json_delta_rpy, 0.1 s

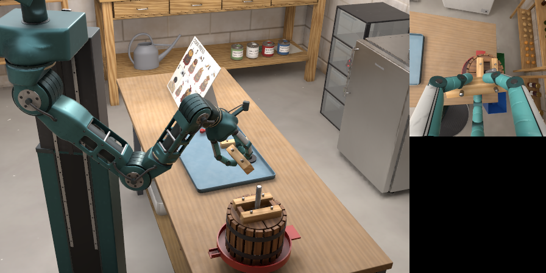R -7 539 351, -9 53 -84, 99 -1 -11, 28, tips 0 -20 150, 17 10 150, -24 14 153. Base. Camera 1209 567 1143, -85 -9 -52, -12 99 2

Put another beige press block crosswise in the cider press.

{"arm": {"grip": 0.09}, "base": {"forward": 12.2, "left": 0.0, "turn_left": 0.0}}
